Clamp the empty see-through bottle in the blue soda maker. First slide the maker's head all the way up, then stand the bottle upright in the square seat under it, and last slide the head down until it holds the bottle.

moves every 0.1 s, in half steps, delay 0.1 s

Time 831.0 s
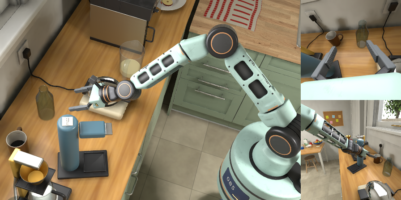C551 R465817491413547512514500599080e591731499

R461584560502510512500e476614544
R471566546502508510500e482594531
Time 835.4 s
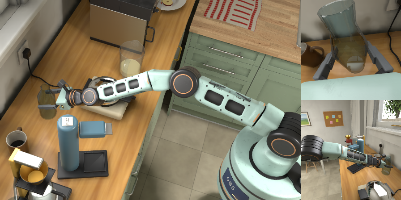C551 R436838504410541518519500598071e573767491

R606486446498496501500e558426572
R614498439498496501500e556438562
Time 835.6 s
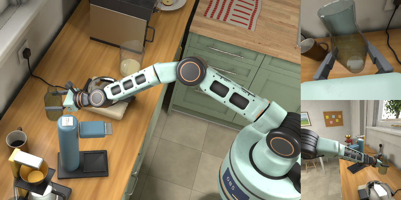C551 R445836500410541517518500598071e578760498

R615502436500494500500
R615498438
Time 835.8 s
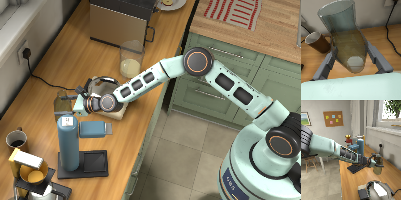C551 R456836494410541515517500599071e583755503

R616490440500496500500
R616486440500496500500e546450529
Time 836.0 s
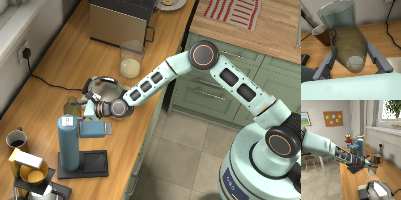C551 R466836488410541514516500599071e587749506

R614486441500496500500e542458526
R609488443500496500500
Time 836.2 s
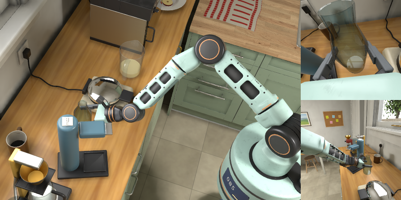C551 R477834483410541513514500599071e592745508

R601490444500496500500
R580494456500496500500
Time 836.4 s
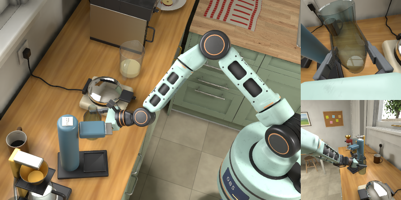C551 R486833477409541512513500599071e595742509

R557496469
R529498487
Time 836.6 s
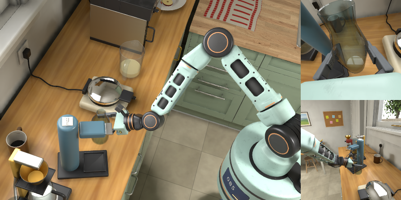C551 R492833474409541511512500599071e596740510

R512500493
hold
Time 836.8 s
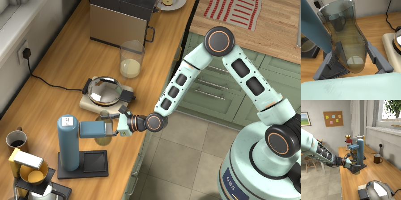C551 R494833473409541511512500599071e596739510

hold
hold
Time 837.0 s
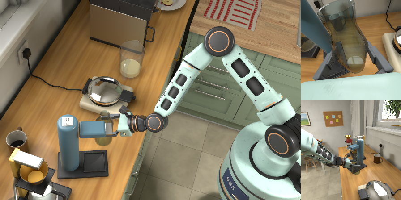C551 R494833473409541511512500599071e596739510

R496500484e493510498
R492500469e483510489
R486502447
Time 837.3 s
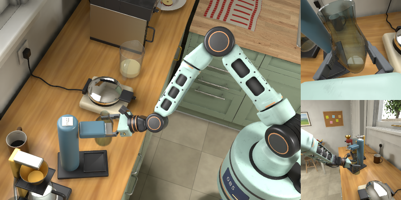C551 R493833472409541511512500599071e595740509

R481500434
R480502426
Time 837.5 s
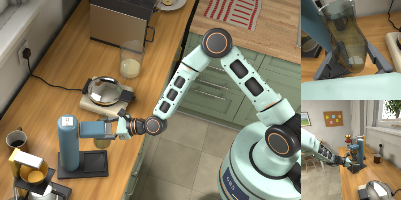C551 R492833467409541511512500599071e591741506

R480502426
R484504436
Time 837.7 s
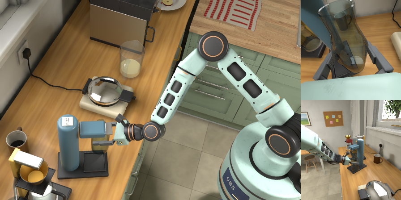C551 R490834460409541511512500599071e587741502

R486504447e472514472
R489504461
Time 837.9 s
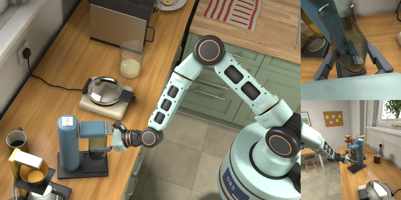C551 R488834454409541511512500599071e584742498

R492506473
R496512484
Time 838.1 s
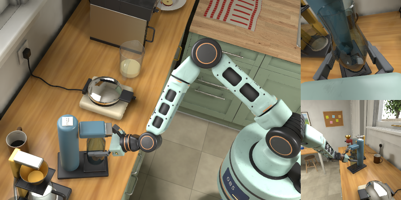C551 R487835451409541511512500599071e583744497

R500518494
R502522499
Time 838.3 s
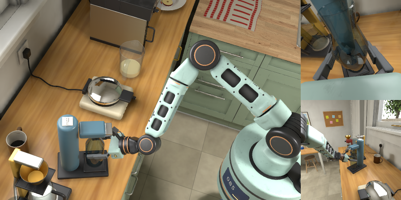C551 R487836449409541511512500599071e582745496

R502520499
R502514499
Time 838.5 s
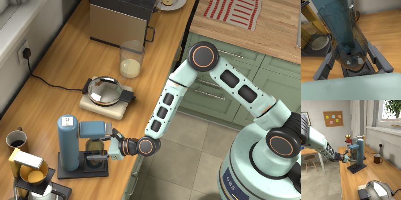C551 R487838449409541511512500599071e581747496

hold
R501500502
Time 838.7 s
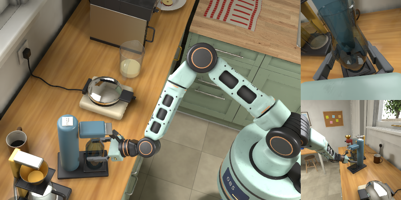C551 R487839449409541511512500599071e581748496

hold
hold
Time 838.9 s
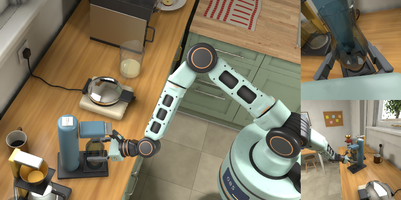C551 R487839449409541511512500599071e581747496

R500500500500500500510
hold
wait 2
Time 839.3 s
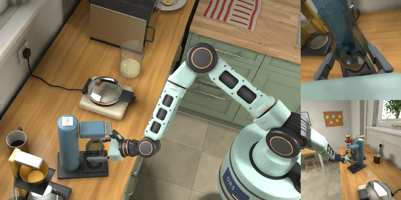C551 R487839449409541511512500599071e581748496

hold
hold
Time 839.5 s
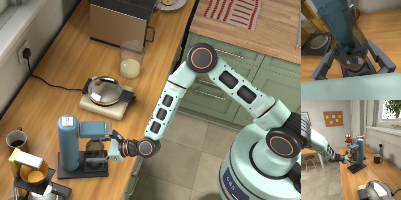C551 R487839449409541511512500599080e581748496

R508494499
R523488498
